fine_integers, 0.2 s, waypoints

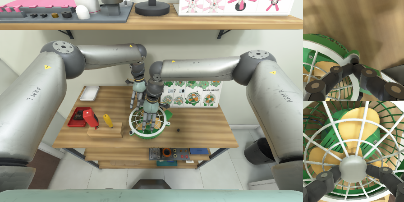R 493 20 121, -4 16 -99, -100 0 4, 32, tips 0 -26 144, 23 78 145, 0 24 145, -23 78 145. L 616 56 133, -11 -7 -99, 89 -45 -7, 0, tips 0 8 145, 23 -95 135, 0 -6 147, -23 -97 134. Base. Head 0 50. Camera 129 -1 697, 64 0 -77, 0 -100 0
49320,1994,12128,-21580,21557,2167,3215,0,-2585,14370,2303,7764,14491,0,2399,14521,-2303,7788,14524,61622,5601,13290,26641,16448,-2049,0,0,794,14520,2303,-9519,13530,0,-598,14733,-2303,-9705,13358,0,0,0,10,8736

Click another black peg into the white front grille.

49242,1957,10861,-21617,21592,2099,1714,0,549,13055,2303,7727,14507,0,-2311,11921,-2303,7849,14446,61560,5665,12031,26719,16412,-2141,0,0,209,14302,2303,-9562,13493,0,406,14310,-2303,-9590,13464,-1,19,-3,15,8733
